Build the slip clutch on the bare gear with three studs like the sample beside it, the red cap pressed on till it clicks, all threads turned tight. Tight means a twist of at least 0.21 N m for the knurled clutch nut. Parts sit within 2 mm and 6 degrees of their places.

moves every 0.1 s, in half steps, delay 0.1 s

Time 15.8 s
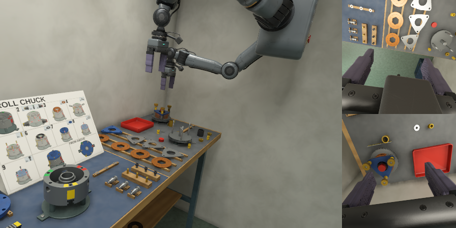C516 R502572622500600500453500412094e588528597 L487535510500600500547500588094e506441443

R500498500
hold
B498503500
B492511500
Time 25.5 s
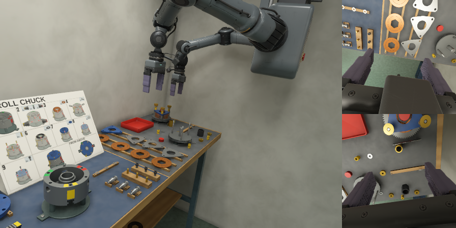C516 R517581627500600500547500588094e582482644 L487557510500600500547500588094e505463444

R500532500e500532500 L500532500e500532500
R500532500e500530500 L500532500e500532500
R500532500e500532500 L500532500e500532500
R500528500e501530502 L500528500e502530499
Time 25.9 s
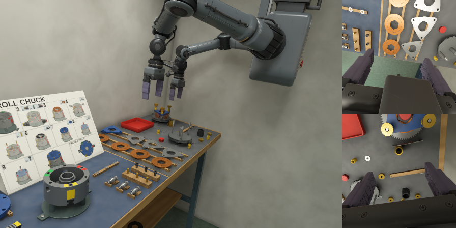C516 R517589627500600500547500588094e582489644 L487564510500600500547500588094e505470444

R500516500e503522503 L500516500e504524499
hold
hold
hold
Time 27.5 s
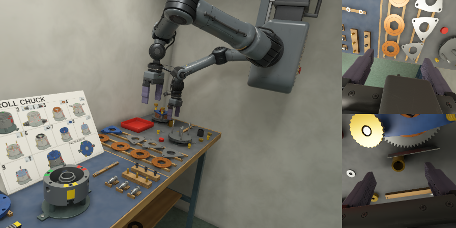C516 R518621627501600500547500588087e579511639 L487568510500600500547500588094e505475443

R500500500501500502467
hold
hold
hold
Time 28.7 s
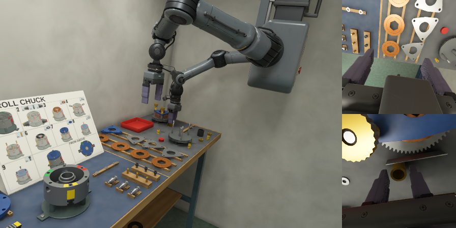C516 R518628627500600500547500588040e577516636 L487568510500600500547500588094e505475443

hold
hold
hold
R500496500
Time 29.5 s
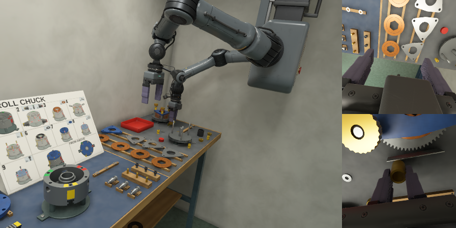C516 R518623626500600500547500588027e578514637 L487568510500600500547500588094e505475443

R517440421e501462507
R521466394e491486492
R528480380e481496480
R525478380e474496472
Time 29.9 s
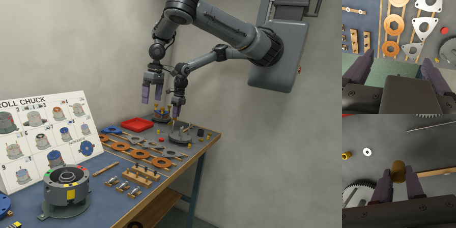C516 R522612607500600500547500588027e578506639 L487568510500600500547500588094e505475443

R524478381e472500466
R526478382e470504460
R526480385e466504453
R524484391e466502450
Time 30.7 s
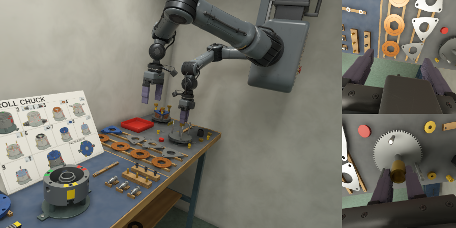C516 R531606566500600500547500588027e567507623 L487568510500600500547500588094e505475444

hold
hold
R498508501
R498516501
R498522501
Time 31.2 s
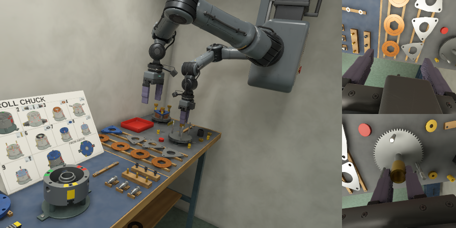C516 R531607566500600500547500588027e566508622 L487568510500600500547500588094e505475443

R499526498
R500540500
R500552500
R500546500
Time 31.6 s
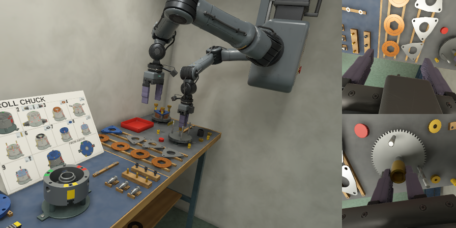C516 R531613566500600500547500588027e566512621 L487568510500600500547500588094e505475443

R500530500
R500516500
hold
hold
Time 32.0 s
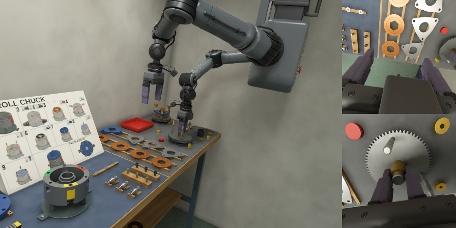C516 R531621566500600500547500588027e567517619 L487568510500600500547500588094e505475444

R498500501500500500510
R498500501500500500509
hold
R500500500
hold
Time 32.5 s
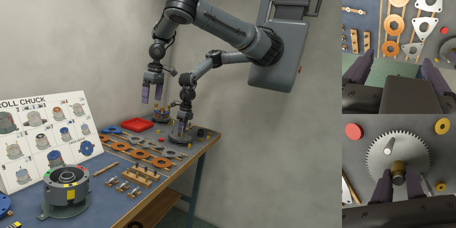C516 R531621566500600500547500588030e567517619 L487568510500600500547500588094e505475443

hold
R500496500
R500482500
R500462500
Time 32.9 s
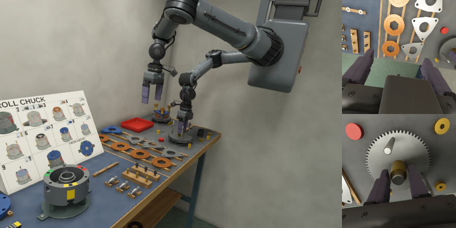C516 R531620566500600500547500588036e567516619 L487568510500600500547500588094e505475443

R500436500
R500420500
R500430500e498454510
R500452500e498454507
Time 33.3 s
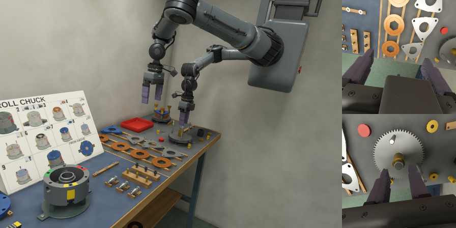C516 R531606566500600500547500588036e567509622 L487568510500600500547500588094e505475443

R500476500e497472500
Re499492498
hold
hold
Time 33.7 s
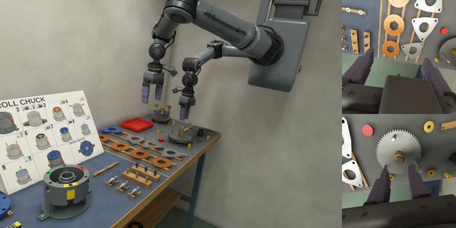C516 R531601566500600500547500588036e566503623 L487568510500600500547500588094e505474444

B500501500
B498507500
R500500500 B495517500
B492529500
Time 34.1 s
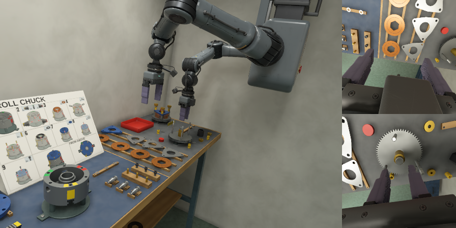C516 R530601564500600500547500588036e566503621 L486568509500600500547500588094e505474442

B489541500
B486550500
B484556500
B484559500
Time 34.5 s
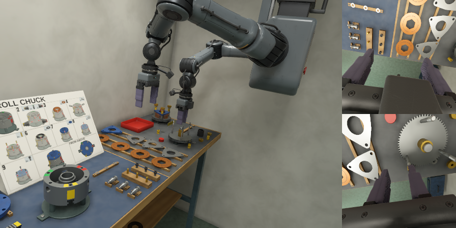C516 R526601545500600500547500588036e562503605 L482568489500600500547500588094e501474426

B484560500
B484559500
B484555500
B486549499
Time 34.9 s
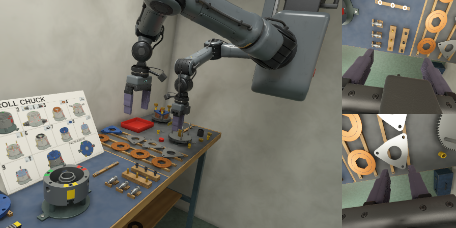C516 R520601518500600500547500588036e556503578 L476568462500600500547500588094e495474399

B489540499
B492530500
B495518500
hold
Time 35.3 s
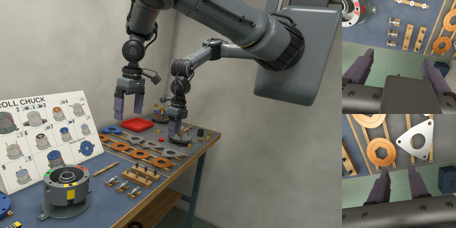C516 R516601501500600500547500588036e552503559 L472568445500600500547500588094e491474380

hold
hold
hold
hold
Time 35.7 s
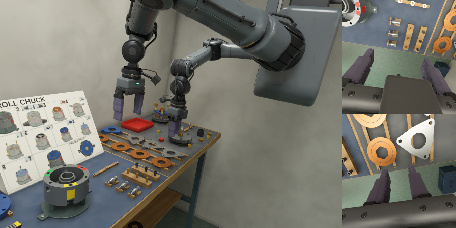C516 R516601501500600500547500588036e552503558 L472568446500600500547500588094e491474379

hold
R503500503
R510502518500502500500
R518504540500504500500
R532508570500508500500
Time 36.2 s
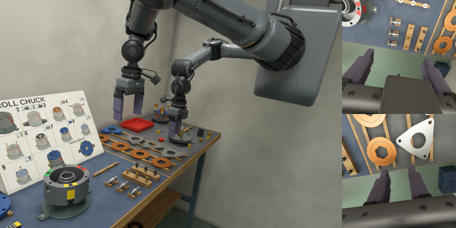C516 R517601502500600500547500588036e553503559 L472568445500600500547500588094e491474379

R544510593500512500500
R551510606500512500500
R551510608500512500500
R552512610500514500500e581488573
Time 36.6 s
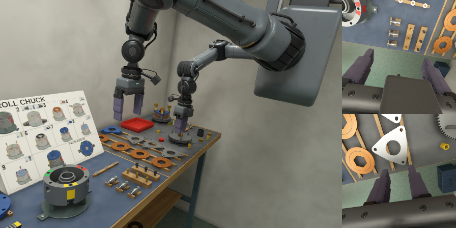C516 R526603521500600500554500584036e565503575 L472568445500600500547500588094e491474379

R554512611500514500500e586486566
R552510610500512500500e595496561
R552510610500512500500e595496551
R552512610500514500500
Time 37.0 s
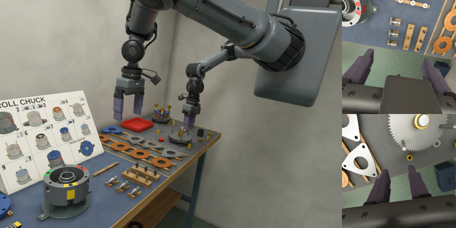C516 R538605546500600500562500578036e584502590 L472568445500600500547500588094e491474379

R554512611500514500500
R554512611500514500500
R552510610500512500500
R551510611502512499500
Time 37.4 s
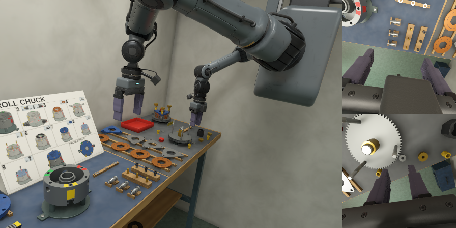C516 R549608570500600500570500571036e606501599 L472568445500600500547500588094e491474379

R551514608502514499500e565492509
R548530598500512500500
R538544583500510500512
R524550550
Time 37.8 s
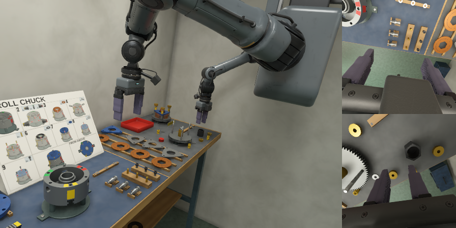C516 R560612594500600500577500564036e620501601 L472568446500600500547500588094e491474379

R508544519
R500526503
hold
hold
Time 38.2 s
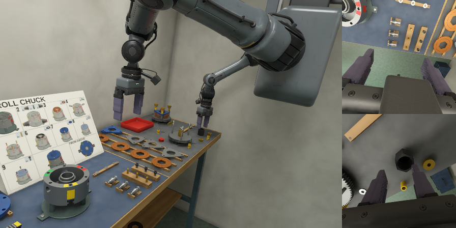C516 R564621601501600500578500562048e620504601 L472568445500600500547500588094e491474379

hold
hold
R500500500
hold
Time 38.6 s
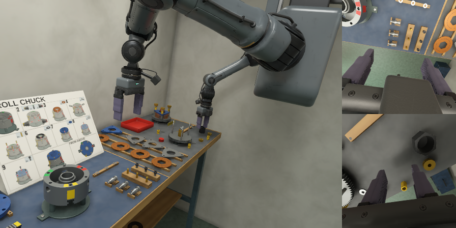C516 R563621601500600500578500562048e620504601 L472568445500600500547500588094e491474379

hold
R505492512
R510486531
R517488561
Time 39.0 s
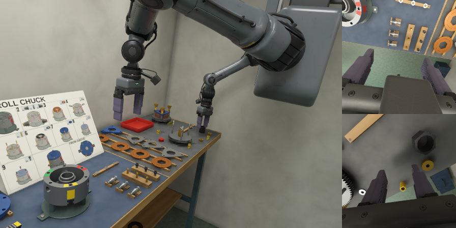C516 R564620602500600500578500562048e621504601 L472568445500600500547500588094e491474379

R523496580
R519506567
R510516541
R503514516
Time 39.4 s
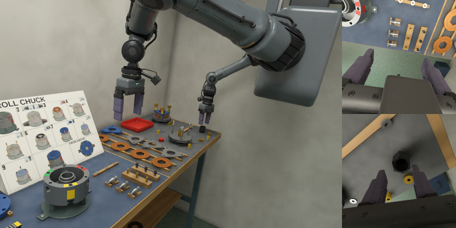C516 R568620617500600500578500562048e624504601 L472568446500600500547500588094e491474379

R501504504
hold
hold
R500516500
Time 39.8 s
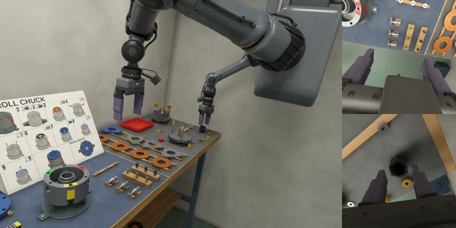C516 R568621618500600500578500562048e623504601 L472568445500600500547500588094e491474379

R500534500501498502500e483510498
R499540498
R500534500500500500481
R500520500
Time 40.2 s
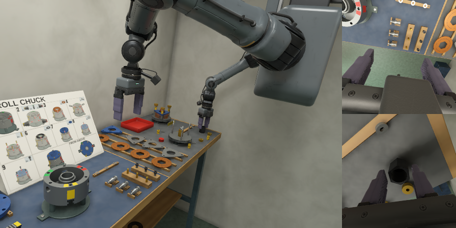C516 R568628618500600500578500563048e620506600 L472568445500600500547500588094e490474379

R500506500
hold
hold
hold
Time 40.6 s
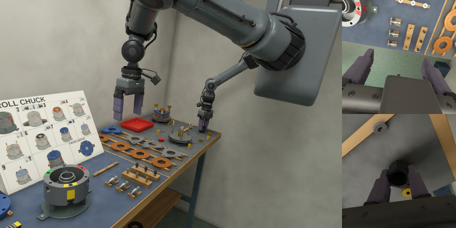C516 R568630618500600500578500563036e619508600 L472568445500600500547500588094e490474379

R500496500
R500480500
R497460497500500500490
R483440480500494500500
R467430457500490500500
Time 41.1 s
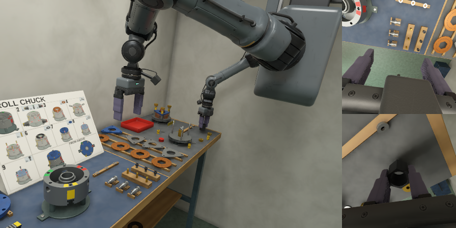C516 R568624617500600500577500563036e621506601 L472568445500600500547500588094e490474379

R449436433500486500500
R439448418499482498500
R434454412499480498500e451478497
R434456412498480501500
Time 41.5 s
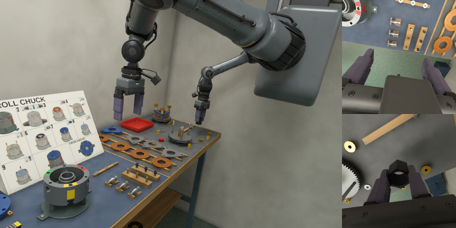C516 R556611602500600500569500572036e619501601 L472568445500600500547500588094e490474379

R435454413500480500500
R435454413500480500500
R433454413500482500500
R435462416499482498500e424482477
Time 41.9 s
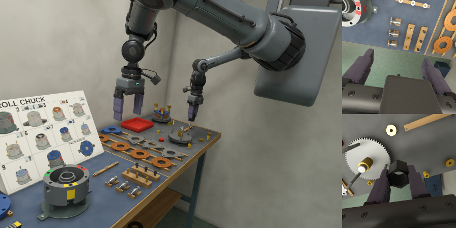C516 R542600582500600501557500582036e607497599 L472568445500600500547500588094e490474379

R443494422499482498500e422496472
R452528436500486500500e430514472
R472544461498492501500
R490542485
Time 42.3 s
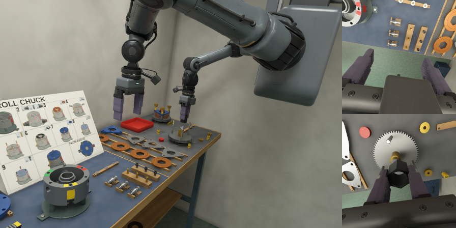C516 R530601567500600500547500588036e590496594 L472568445500600500547500588094e490474379

R500526500
hold
hold
hold
hold
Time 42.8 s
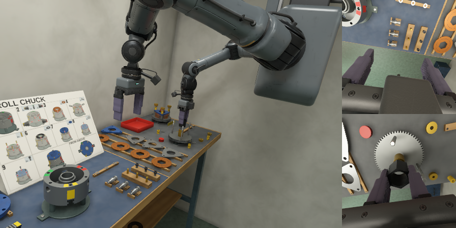C516 R530606566500600500547500588036e588499592 L472568445500600500547500588094e490474379

R500510500
R500520500
R500522500
R498520501
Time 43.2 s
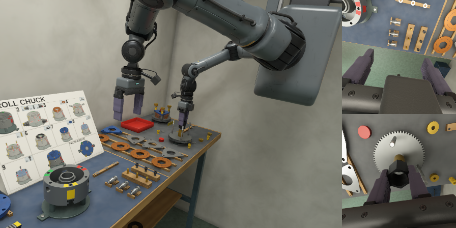C516 R530609566500600500547500588036e587501592 L472568445500600500547500588094e490474379

R500518500
R500518500
R500530500
R500546500
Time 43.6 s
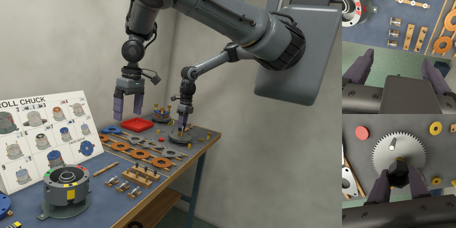C516 R530613566500600500547500588036e587503591 L472568446500600500547500588094e490474379

R502546499
R502538499
R502532499
R502530499
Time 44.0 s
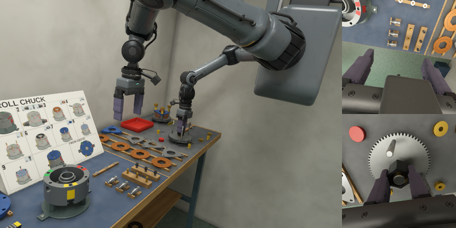C516 R530619566500600500547500588036e585507590 L472568446500600500547500588094e490474379

R502528499
R502526499
R502526499
hold
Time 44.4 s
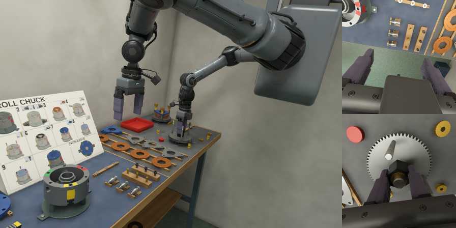C516 R530621566500600500547500588036e585508590 L472568446500600500547500588094e490474379

hold
R500514500
R500502500500500500510
R500500500500500500508
hold
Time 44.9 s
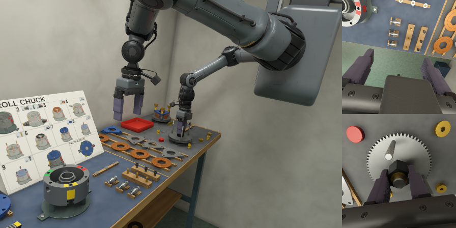C516 R530621566500600500547500588036e585508590 L472568445500600500547500588094e490474379

hold
hold
hold
R500496500
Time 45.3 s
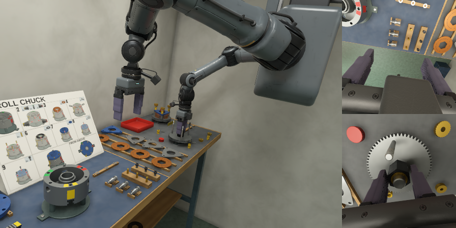C516 R530621566500600500547500588044e585508590 L472568445500600500547500588094e490474379

R500482500e504482505
R500462500
R501434502
R500418500
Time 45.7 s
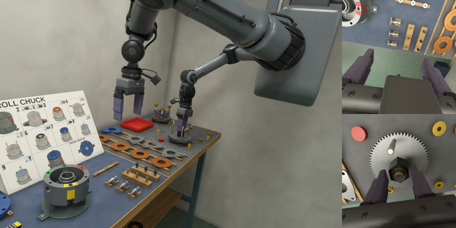C516 R530615566500600500547500588044e585505591 L472568445500600500547500588094e490474379

R500428500
R502452499
R503476500
hold
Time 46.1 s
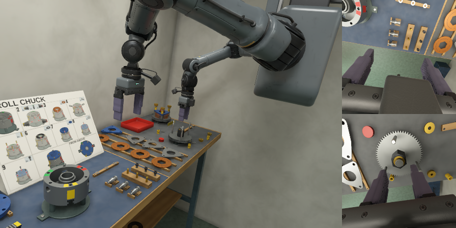C516 R530601566500600500547500588044e589498593 L472568445500600500547500588094e490474379

R500500500
hold
B501500500
B506506500
B516516500
